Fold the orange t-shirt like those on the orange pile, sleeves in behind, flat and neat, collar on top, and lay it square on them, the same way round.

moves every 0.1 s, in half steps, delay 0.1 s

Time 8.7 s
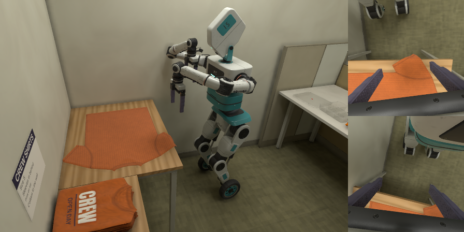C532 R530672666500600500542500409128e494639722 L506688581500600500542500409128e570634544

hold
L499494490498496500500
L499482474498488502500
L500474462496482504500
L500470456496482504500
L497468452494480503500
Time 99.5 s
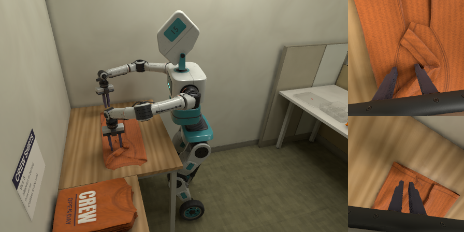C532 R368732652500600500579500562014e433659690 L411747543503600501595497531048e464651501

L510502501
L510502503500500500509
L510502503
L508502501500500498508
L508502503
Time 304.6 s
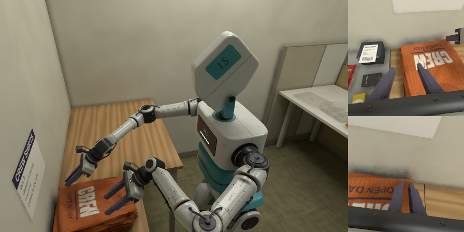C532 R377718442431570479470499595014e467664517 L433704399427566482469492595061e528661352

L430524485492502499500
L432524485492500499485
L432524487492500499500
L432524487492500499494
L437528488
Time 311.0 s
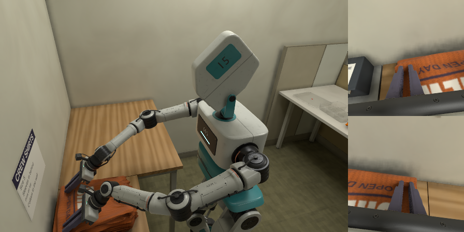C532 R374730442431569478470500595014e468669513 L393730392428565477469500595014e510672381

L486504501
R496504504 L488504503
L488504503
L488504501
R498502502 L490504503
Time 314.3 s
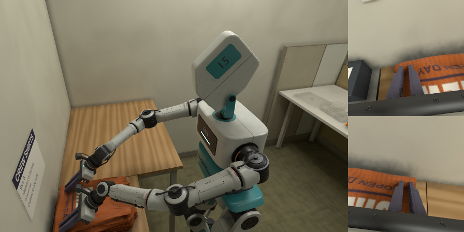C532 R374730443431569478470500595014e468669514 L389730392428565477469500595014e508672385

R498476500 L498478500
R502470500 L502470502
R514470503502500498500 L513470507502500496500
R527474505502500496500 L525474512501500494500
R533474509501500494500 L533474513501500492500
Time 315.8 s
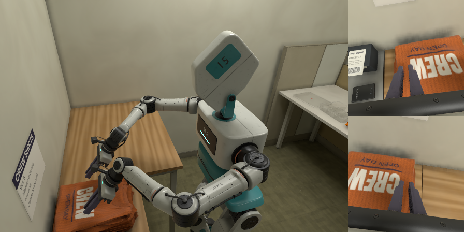C532 R402713451441579482470500595014e467658535 L417713403441578481470500595014e515660367

R535492513501500494500 L535492513501500492500
R521496506 L521496508
L506500503
hold
L500500500
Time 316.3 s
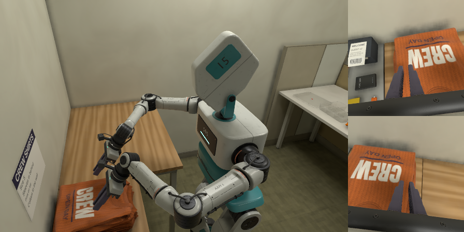C532 R409711453444581482470500595014e467657538 L424711405444581482470500595014e516659365

hold
hold
hold
L500498502
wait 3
R501502490 L512494501502500500511
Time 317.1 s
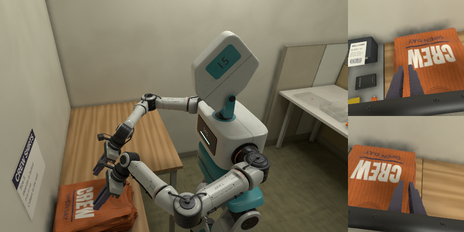C532 R409711453444581482470500595014e467657538 L424711405444581482470500595014e516659366

R502506480500500500504 L524488500504500502523
R503508474 L530484499
R503508472500500500506 L534484501504500502538
R503510472e497498474 L536482500
R503512470500500500509 L538482500504500500526
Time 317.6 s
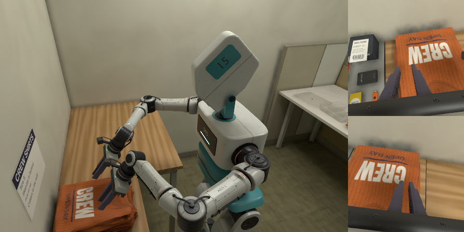C532 R409713447444581482470500595014e466658531 L431707406443581485470497595051e520658360

R503514470 L540480500506500501500
R501520474500500500510 L542480500506500501512
R502520476 L542480502504500504500
R502520478 L543482506503498506511
R502518480 L545482506503498506500
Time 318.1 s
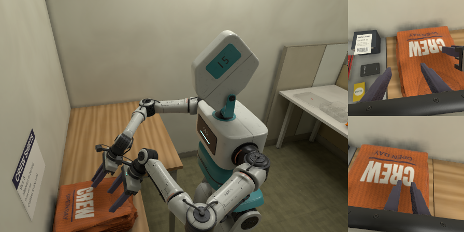C532 R410718440444581482470500595024e466660524 L443702406441579488470492595089e527657353

R502516482 L543480506503500506511
R499514490500500500503 L543480506503500508500
R500514498 L541482508503500508510
R500516502 L541484508503498506500
R500518500 L539484506503498506509
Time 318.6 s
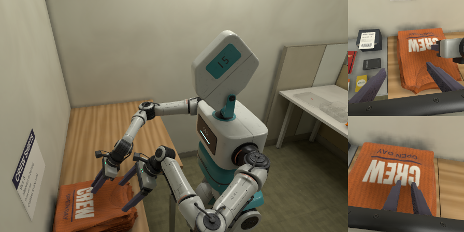C532 R410722437444581482470500595027e466662521 L455696408435575490470487594112e532656348

R500518500 L535484507503500506500
R500518500 L535486505503500506508
R498518500 L531486505501500506500
R500518500500500500497 L526488503500498504500
R500518500 L514492503e503492494
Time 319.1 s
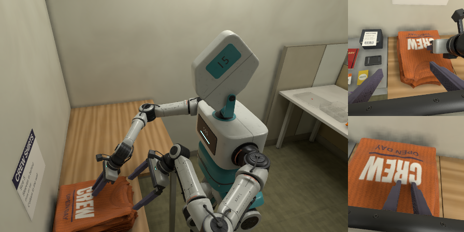C532 R410727437444581482470500595027e467665521 L464692409430571491470483594128e535656346

R500514500e500504500 L504498502500500500500e504492498
R500508500
L500500500
hold
hold
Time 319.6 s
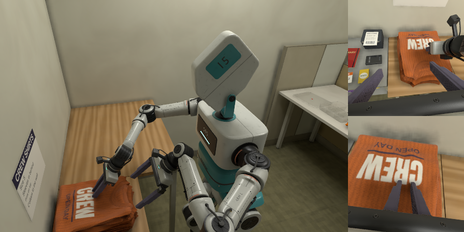C532 R410730437444581482470500595024e467665521 L466692410430571491470483594128e535655345

R502500500500500500503
hold
hold
hold
hold
R500500500500500500497
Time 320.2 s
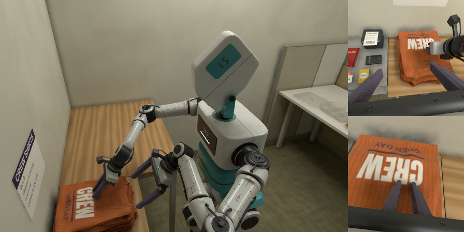C532 R410730437444581482470500595027e467665521 L466692410430571491470483594128e535655345

R498500502500500500508
R496502504502500502500
R497504508504500502517
R497502510
R497500510500500500519
R497502510
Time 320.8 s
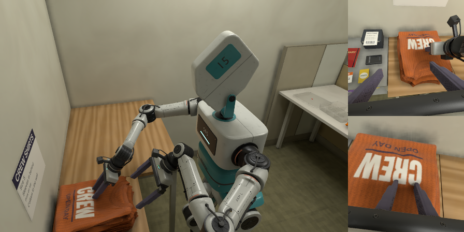C532 R409730438443581484470498595053e466665522 L466692410430571491470483594128e535655345

R497502510500500500509
R495502511
R495502511500500500509
R497502510
R497502510500500500509
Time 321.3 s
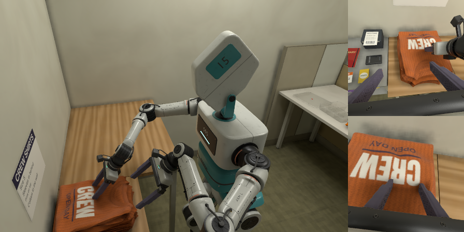C532 R409730441443581483469498595071e466665524 L466692410430571491470483594128e535655345

R495502511
R495502511500500498510
R497502510
R497500510500500500509
R497500510
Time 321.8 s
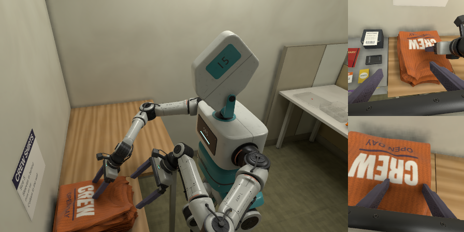C532 R408730444444581483469499595098e467665527 L466692410430571491470483594128e535655345

R497500508500500500509
R497500508
R497500508
hold
hold
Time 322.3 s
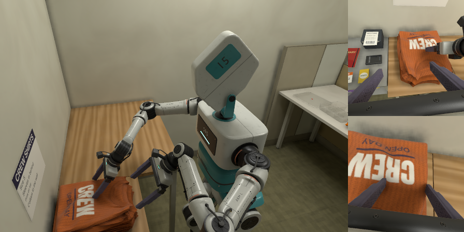C532 R407730446444581483469499595107e467665529 L466692410430571491470483594128e535655345

hold
hold
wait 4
R500490500
R500476500498500498503
R500466500
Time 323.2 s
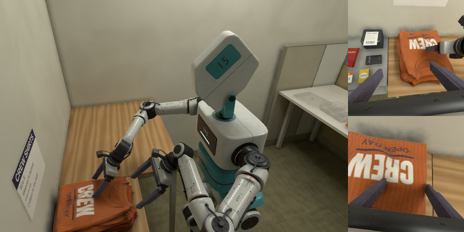C532 R407727446444581482469499595107e466664530 L466692410430571491470483594128e535655345

R502462502498500500506
R511464507
R521470514498500500505
R528470519496500498500
R530466521496500498505
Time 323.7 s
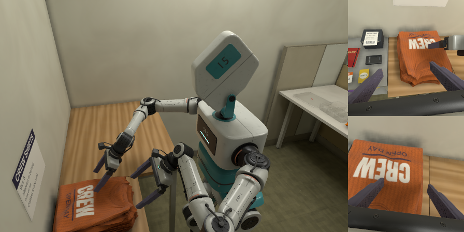C532 R411718449444581480469502595118e467660535 L466692410430571491470483594128e535655345

R534464523496500498500
R539464524496500496505e505476534
R539462524496500496500
R539460526496500498500
R541464528494502501500
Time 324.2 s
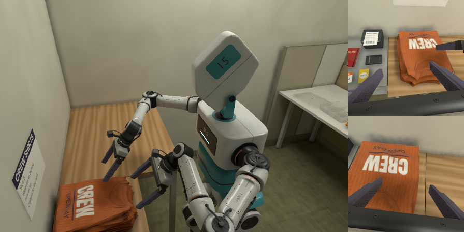C532 R421707456445580477469507595128e469655546 L466692410430571491470483594128e535655345

R545468530492502503500
R547470529492500503500
R545470532494500503500
R543472530494500503500
R543474528494502503500
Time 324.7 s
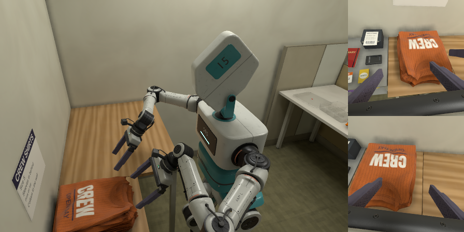C532 R434699464443577471470512594128e474653559 L466692410430571491470483594128e535655345

R541474526494502503500
R537476525494500503500
R532478523494500503500
R528480519496500502500
R517490510498500500500
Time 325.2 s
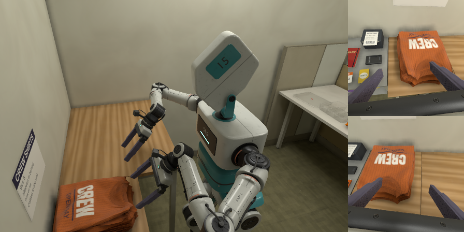C532 R444692471440573468470517594128e479652567 L466692410430571491470483594128e535655345

hold
hold
hold
hold
hold
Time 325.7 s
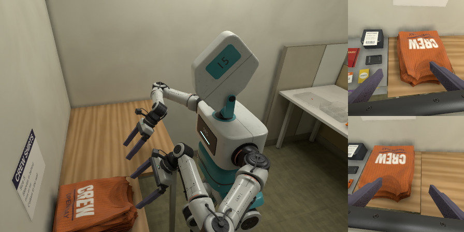C532 R445692471440573467470517594128e479652568 L466692410430571491470483594128e535655345

R500500500
hold
hold
hold
hold
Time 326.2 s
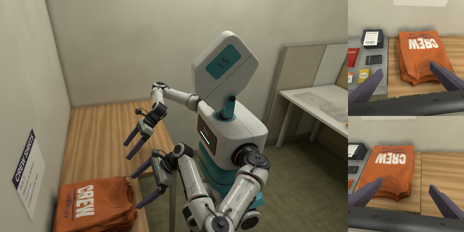C532 R445692471440573467470517594128e479652568 L466692410430571491470483594128e535655345

done
